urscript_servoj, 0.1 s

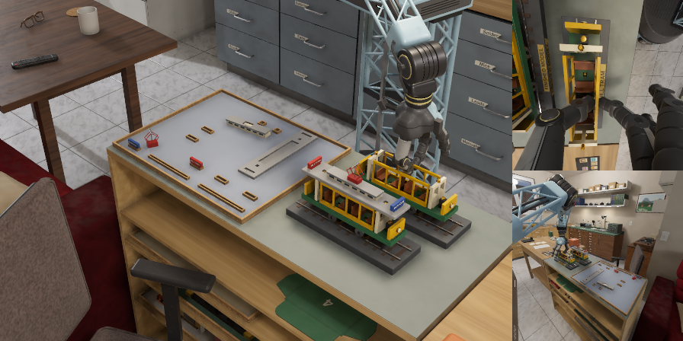R joints -31 64 43 73 -40 62 -115, 530 659 987, -7 -2 -100, -98 -20 7, 2, tips 0 -16 175, 30 96 176, 0 10 178, -30 94 176. Torso joints 631. Camera 1609 1631 1957, -45 -69 -57, -83 56 -2
servoj([-0.5412, 1.1103, 0.7437, 1.2665, -0.7008, 1.0887, -2.0027])
rq_move(251)
set_thumb([0.000, -0.016, 0.175])
set_index([0.030, 0.096, 0.176])
set_middle([0.000, 0.010, 0.178])
set_ring([-0.030, 0.094, 0.176])
set_torso([0.631])

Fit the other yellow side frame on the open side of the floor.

servoj([-0.5344, 1.1144, 0.7590, 1.2659, -0.7147, 1.0959, -1.9958])
rq_move(239)
set_thumb([0.000, -0.021, 0.175])
set_index([0.030, 0.098, 0.175])
set_middle([0.000, 0.015, 0.178])
set_ring([-0.030, 0.096, 0.175])
set_torso([0.633])
